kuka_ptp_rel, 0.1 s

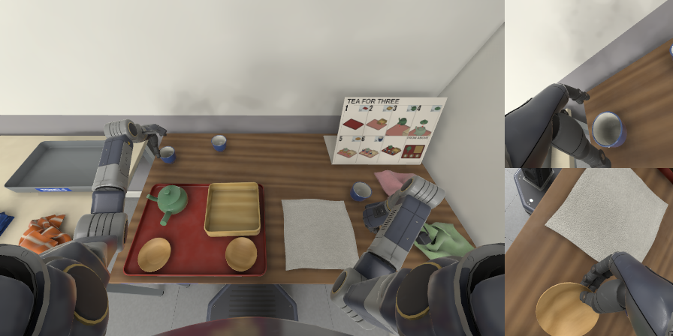R joints 41 13 -1 93 3 -107 -123, 316 -447 69, -7 -56 -83, 10 82 -56, 0, tips 15 40 125, 24 55 125, 6 53 126, -10 43 56, -22 42 51. L joints 38 47 -34 54 -151 53 172, 662 393 126, 8 1 -100, -99 -9 -8, 96, tips 15 12 123, 24 -105 125, 6 -106 125, -10 -40 66, -21 -39 60. Torso joints 680. Base. Head 0 54. Camera 106 0 731, 58 0 -82, 0 -100 0

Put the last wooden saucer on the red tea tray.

R: PTP_REL {A1 -0.04, A2 0.05, A3 -0.01, A4 0.17, A5 0.01, A6 -0.22, A7 0.06}
